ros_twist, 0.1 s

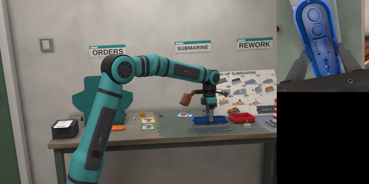R 267 -744 863, 0 0 -100, -96 27 0, 57. Base. Camera -933 0 1310, 94 -27 -20, -29 -96 -5

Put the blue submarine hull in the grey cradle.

twist: {linear: {x: 0.000, y: 0.000, z: -0.029}, angular: {x: 0.00, y: 0.00, z: 0.00}}
gripper: {position: 0.051}
cmd_vel: {linear: {x: 0.000, y: 0.000}, angular: {z: 0.00}}
